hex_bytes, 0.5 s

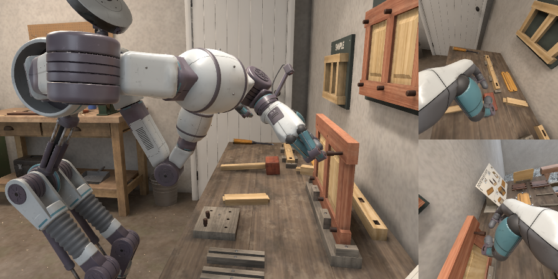R 265 204 715, 73 69 -1, -18 18 -97, 12, tips 24 35 133, 26 81 135, 8 55 92. L 180 207 1337, 69 67 -26, -19 -18 -97, 12, tips 24 -35 133, 26 -81 136, 9 -54 93. Base. Camera 466, -1 22 98, 100 2 0

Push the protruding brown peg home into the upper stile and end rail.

7EF79680E800800800E6D8008008008008008008017FC80E800800800800800800E72800800800800800800800800800800800800
